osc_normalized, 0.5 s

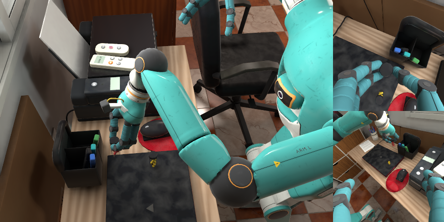R 374 -141 354, 47 62 -62, 69 -70 -17, 126, tips 0 -75 146, 12 74 147, -12 74 147. L 635 108 198, 43 18 -88, 37 -93 -1, 16, tips 0 15 146, 12 -20 147, -12 -17 146. Camera 550 596 883, -6 -64 -77, -100 9 0

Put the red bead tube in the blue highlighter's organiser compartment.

[0.000, 0.000, 0.000, 0.000, 0.000, 0.000, -1.00, 0.000, 0.000, 0.000, 0.000, 0.000, 0.000, 0.000, 0.000, 0.000, 0.061, -0.039, 0.013, 0.000, -0.007, 0.019, 0.97, 0.000, 0.000, 0.000, 0.000, -0.011, 0.004, 0.000, 0.000, 0.000]
